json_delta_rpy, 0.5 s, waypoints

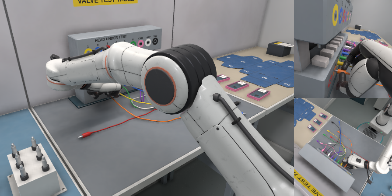R 865 32 899, 52 -21 -83, 6 -96 28, 0, tips 25 51 154, 26 80 156, 9 64 90, -14 61 80, -31 59 73. Base. Camera 37 313 1312, 77 -45 -45, -49 -87 1

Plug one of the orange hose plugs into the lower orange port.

{"arm": {"position": {"x": 4.0, "y": 1.0, "z": -0.3}, "thumb": {"thumb_x": 3.0, "thumb_y": 19.0, "thumb_z": -9.1}, "index": {"index_x": 4.1, "index_y": -18.2, "index_z": -10.3}, "middle": {"middle_x": 0.0, "middle_y": 0.0, "middle_z": -0.8}, "ring": {"ring_x": -0.9, "ring_y": 0.1, "ring_z": -0.3}, "little": {"little_x": 0.2, "little_y": -0.1, "little_z": 0.5}}, "base": {"forward": 0.2, "left": 0.0, "turn_left": 0.0}}
